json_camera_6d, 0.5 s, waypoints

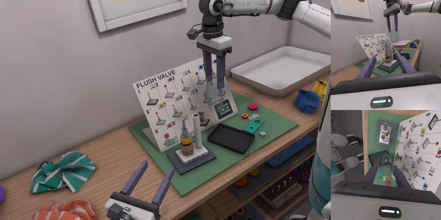R 177 -102 835, 15 82 55, -45 -44 78, 57. L -23 171 672, 41 -56 72, 90 12 -42, 75. Base. Camera 682, -15 -82 -55
{"right": {"position": [0.177, -0.102, 0.835], "rotation": [-0.878, 0.365, -0.309, -0.455, -0.436, 0.777], "gripper": 0.057}, "left": {"position": [-0.023, 0.171, 0.672], "rotation": [-0.151, -0.824, -0.546, 0.899, 0.115, -0.422], "gripper": 0.075}, "base": [0.000, 0.000, 0.000]}

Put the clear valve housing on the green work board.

{"right": {"position": [0.281, -0.071, 0.937], "rotation": [-0.863, 0.381, -0.331, -0.480, -0.418, 0.771], "gripper": 0.055}, "left": {"position": [-0.023, 0.170, 0.672], "rotation": [-0.151, -0.824, -0.546, 0.899, 0.116, -0.422], "gripper": 0.075}, "base": [0.000, 0.000, 0.000]}
